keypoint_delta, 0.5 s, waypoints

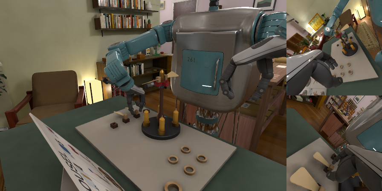R -36 336 693, 0 100 -5, 74 3 68, 17, tips 15 25 124, 15 69 126, 6 43 74. L 240 147 386, 0 100 0, 92 0 -38, 36, tips 15 -21 124, 24 -72 125, 7 -72 125. Base. Camera 382, -1 36 93, 100 2 0

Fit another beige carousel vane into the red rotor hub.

R500500500510500509490499491t501509500i500489500m500500500 L500500500504500498496500502t500500501i500500500m500500500
